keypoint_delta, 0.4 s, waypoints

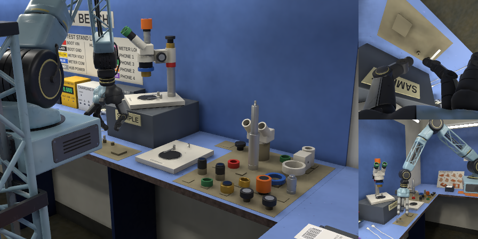R -282 510 1630, -1 99 12, -99 -2 15, 22, tips 0 -24 175, 30 125 157, 0 21 178, -30 124 157. Base. Camera 599, 0 29 96, 100 2 0

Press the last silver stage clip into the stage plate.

R458498544492499505501498504t500500500i500500500m500500500r500500500 B500500500
